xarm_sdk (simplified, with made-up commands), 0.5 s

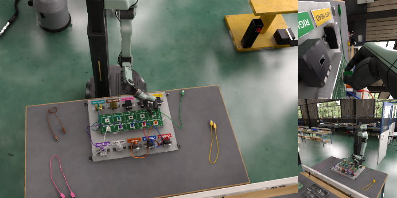R 263 -565 853, 25 -71 -65, 97 16 19, 0, tips 14 49 146, 20 78 150, 9 54 75, -14 51 68. Base. Camera 49 -1500 2754, 9 48 -87, 100 -4 8
arm.set_servo_cartesian([263.0, -564.9, 852.7, 163.5, 46.9, 87.2])
arm.set_gripper_position(0)
arm.move_thumb(14.1, 48.8, 146.5)
arm.move_index(20.4, 77.8, 150.1)
arm.move_middle(8.6, 53.6, 75.4)
arm.move_ring(-13.7, 51.3, 68.0)
base.move(0.0, 0.0, 0.0)

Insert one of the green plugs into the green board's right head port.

arm.set_servo_cartesian([262.2, -568.4, 847.5, 164.7, 46.2, 87.9])
arm.move_thumb(14.0, 49.9, 146.4)
arm.move_index(20.4, 76.9, 150.1)
arm.move_middle(8.6, 53.6, 75.3)
arm.move_ring(-13.7, 51.0, 68.8)
